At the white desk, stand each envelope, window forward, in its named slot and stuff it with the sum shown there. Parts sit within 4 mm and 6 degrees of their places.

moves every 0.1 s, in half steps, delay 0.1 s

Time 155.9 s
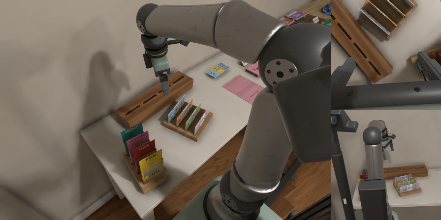C547 R497611390511598517521514403110e545539309

hold
B500498503
B500494511
B500488521
B500482532
B499476542
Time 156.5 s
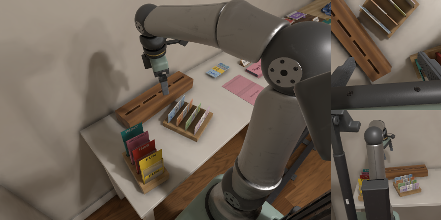C547 R495611389511598518527514405110e548539312

B498470550
B497465558
B495461565
B492458570
B489456574
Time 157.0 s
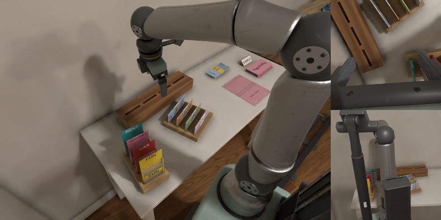C547 R491611385506598520548514414110e560539322

B486455577
B484455578
B481456578
B478458576
B478462572
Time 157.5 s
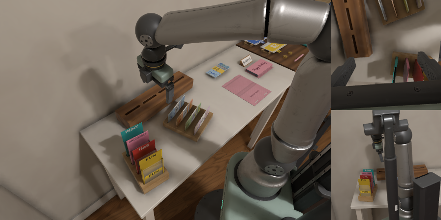C547 R493611374500598521572514432110e578539334

B478466568
B478471562
B479476555
B482480546
B485485537
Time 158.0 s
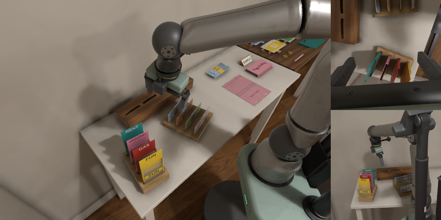C547 R500611363495598520585514450110e592539343

B489490527
B493494517
hold
hold
hold
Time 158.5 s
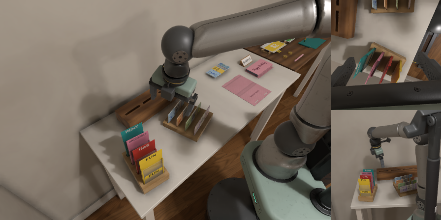C547 R503611359494598520588514454110e596539345

hold
hold
R493512517500492500481
R485524535503484501463
R477538555505476502500
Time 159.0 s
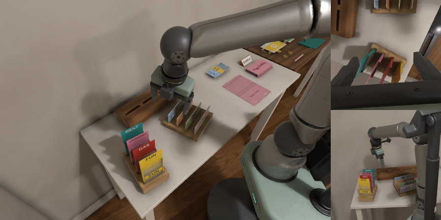C547 R502613362493598520590514458080e595539345

R471546569507468502481
R466556584506462500500
R461562590506458500481
R462564593508458499500
R462562593510458499491
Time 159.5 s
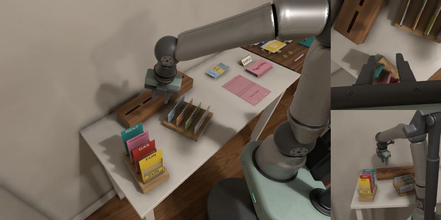C547 R492629386486596522599516495035e582542349

R462562593509458497500
R462564593509458497500
R462564593509458495500
R462564593508458493500
R462564593508458493500
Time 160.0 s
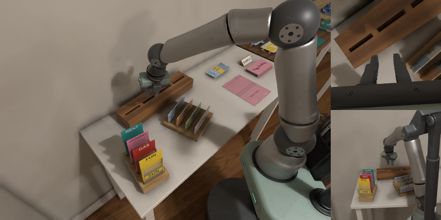C547 R482647411482596523593509536026e564549361

R463562589508460493500
R467552577506466494500
R475542562504472494500
R482530546503478497500
R488522532503486497500
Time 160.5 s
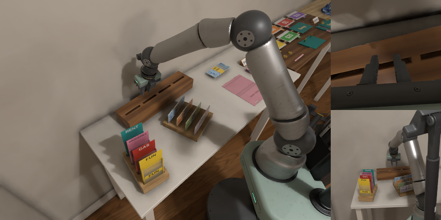C547 R474659430481596522579502561026e554559375

R492514520501492497500
R496508512502494499500
R498504507
hold
hold
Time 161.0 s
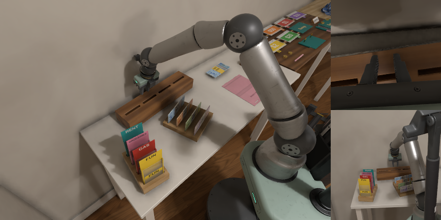C547 R473662434481596522575500566026e551563379

hold
R502494487496516506500
R505488473489534512500
R509480459483552519500
R510474450478568522500
R511472441474576524500
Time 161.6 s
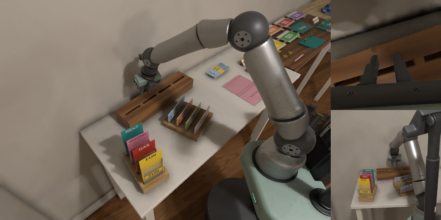C547 R474659427477595519591514539026e555557373

R511470439472578524500
R513470440469580521500
R513470439467580520500
R513472439466580518500
R513472439464580519500
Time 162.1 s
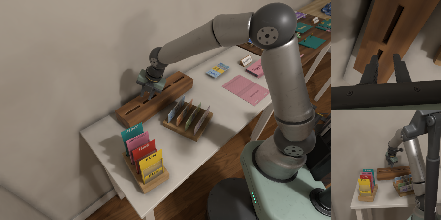C547 R477652412469594514589533468026e562551363

R513472439464580517500
R513472439462580513500
R513472439462578511500
R513472439459578510500
R513474439458578508500
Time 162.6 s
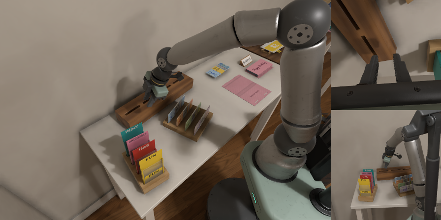C547 R481643393463593506527517405026e574544352

R511476439458578506500
R511476439457578504500
R513478439456578502500
R510478437456578501500
R510480437455578499500
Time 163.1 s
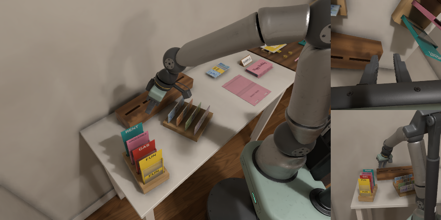C547 R484636376460592498454478414026e584541347

R509482440457578498500
R510484437456578496500
R511484435455578492500
R510486437454576490500
R510488437454576489500
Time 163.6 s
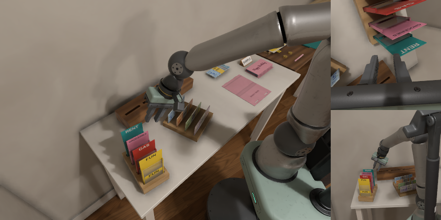C547 R487631359459591490411458481026e591540346

R512488437454576489500
R514488436455576486500
R516490435456576482500
R515492440457570481500
R513492447462562483500
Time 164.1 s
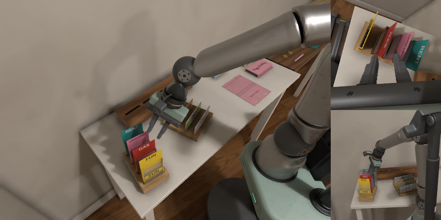C547 R491628341461590480422480559026e597539346

R511494458472548486500
R509496470482532489500
R504498486489518493500
hold
hold
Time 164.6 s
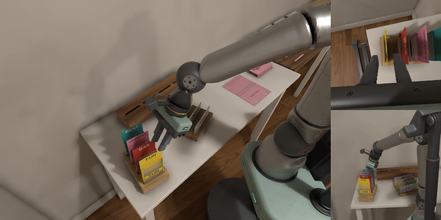C547 R493627333463589475446500584026e598539345

hold
R495514498
R489528493
R484538491
R482542489501500502500
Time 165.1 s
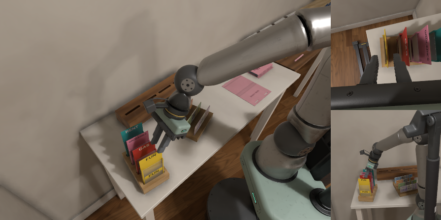C547 R491631332463589475445501584026e594540344

R480544490
R482544489
R487536492
R492526494
R495512498
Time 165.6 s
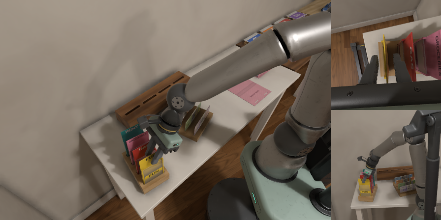C547 R487642329462589476445500584026e585541342

hold
hold
hold
R500500500500500500474
hold
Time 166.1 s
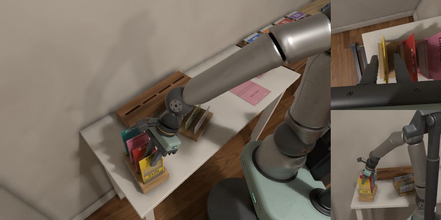C547 R486643329462589476446500584005e584541342

hold
hold
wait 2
R500476500
R500452500
R502440499
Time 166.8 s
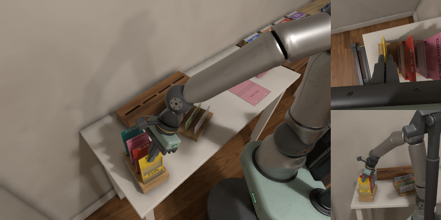C547 R486638329462589476446500584001e587541343

R503438501
R513446508
R527460516
R548470536
R568474557
